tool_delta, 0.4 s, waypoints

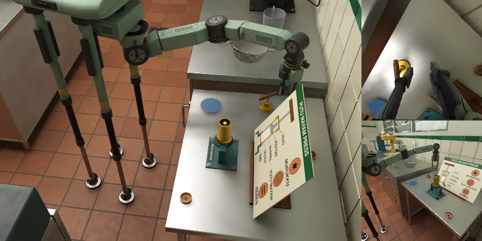R 407 1009 1157, 0 100 -1, 45 -1 -89, 38. Base. Camera 1131, -2 70 71, 100 3 0

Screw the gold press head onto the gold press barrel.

R501502505501500501500 B500500500
